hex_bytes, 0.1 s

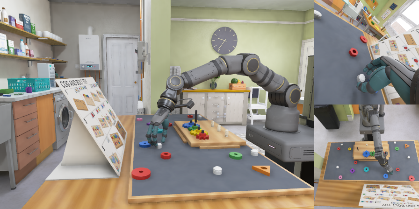R 8 229 696, 0 100 0, -64 0 -77, 32, tips 13 18 104, 18 62 105, 3 63 105. Base. Camera 265, 0 14 99, 100 -1 0

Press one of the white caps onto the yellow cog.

8027FF8078008008009667FF7DD80E7FF80B80D800800800800800800
